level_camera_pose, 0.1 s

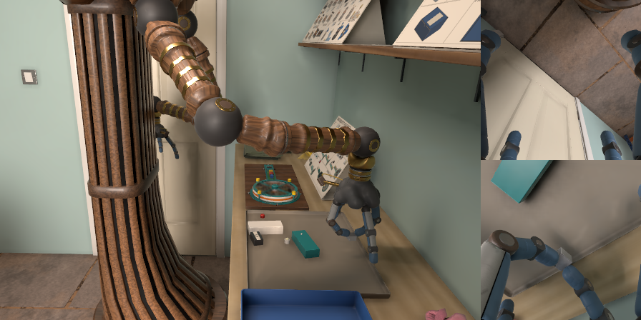R 337 537 949, 0 100 0, 99 0 16, 15, tips 0 -17 162, 127 0 171, 0 18 163, -127 0 171. L -440 610 1896, 0 100 0, -1 0 -100, 195, tips 0 110 179, 110 0 179, 0 -110 179, -110 0 179. Base. Camera 611, 1 31 95, 100 -2 0
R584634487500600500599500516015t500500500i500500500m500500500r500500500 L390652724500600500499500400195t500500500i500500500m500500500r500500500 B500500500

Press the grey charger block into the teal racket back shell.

R582629497500600500597500523001t500502498i502500498m500497499r497500498
